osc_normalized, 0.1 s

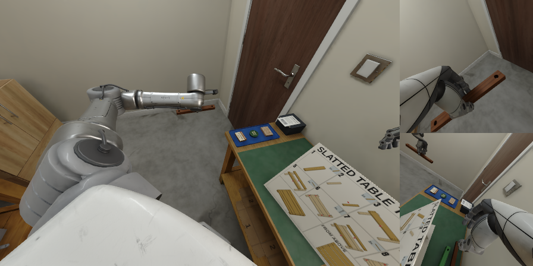R 623 -320 332, 0 0 -100, 76 64 0, 36, tips 14 25 134, 25 77 135, 6 77 135, -11 77 131. L 622 400 182, 0 0 -100, -73 -69 0, 19, tips 16 -33 134, 24 -69 135, 6 -68 135, -11 -66 131. Base. Head 34 49. Camera 121 43 668, 55 37 -75, 56 -83 0

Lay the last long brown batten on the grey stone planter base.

[-0.002, 0.001, 0.002, 0.000, 0.000, 0.000, 0.31, 0.000, 0.000, 0.000, 0.000, 0.000, 0.000, 0.000, 0.000, 0.000, 0.000, 0.000, 0.000, 0.000, 0.000, 0.000, 0.000, 0.000, 0.000, 0.92, 0.000, 0.000, 0.000, 0.000, 0.000, 0.000, 0.000, 0.000, 0.000, 0.000, 0.000, 0.000, 0.002, -0.021, 0.030, 0.000, 0.000]
